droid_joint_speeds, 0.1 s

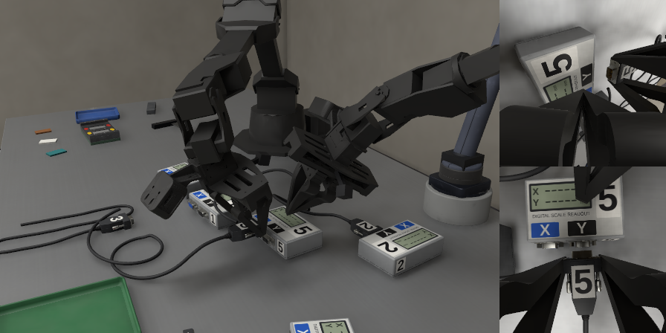R joints 50 46 56 14 93 46, 346 -57 45, -34 -3 -94, -5 100 -1, 30. L joints 74 28 91 -41 31 2, 283 -55 60, 48 -43 -77, 83 -7 55, 0. Camera 620 484 376, -42 -83 -37, -89 46 -3

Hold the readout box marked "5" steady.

[0.00, -0.01, 0.05, 0.00, -0.03, 0.00, 0.60, 0.00, 0.01, 0.03, -0.05, -0.03, 0.04, 1.00]
